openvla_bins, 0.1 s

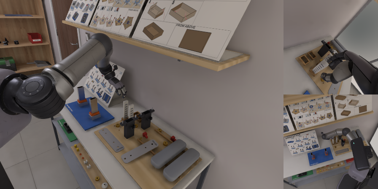R -124 1 973, 6 80 59, 76 35 -55, 34, tips 13 16 104, 20 62 105, 5 63 106, -8 34 56. Base. Camera 655, 5 -88 -47

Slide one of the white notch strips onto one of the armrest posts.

130 132 128 128 129 128 109 128 128 128 128 128 128 128 128 128 128 128 128 128 128 128
